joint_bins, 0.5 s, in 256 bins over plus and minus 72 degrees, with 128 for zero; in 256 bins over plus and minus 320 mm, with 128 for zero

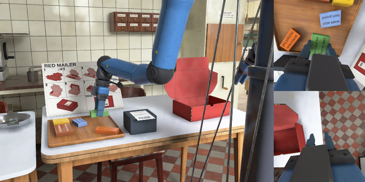R joints 25 -6 116 17 -83 -32, 476 -324 921, 52 9 -85, 16 -99 0, 36. L joints 30 7 90 -9 -92 63, 429 455 827, 0 17 -98, 100 6 1, 53. Torso joints 736. Base. Camera -668 563 1165, 94 -25 -22, -26 -97 0

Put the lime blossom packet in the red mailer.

128 128 128 128 128 128 97 102 112 162 129 111 113 123 128 128 128 128
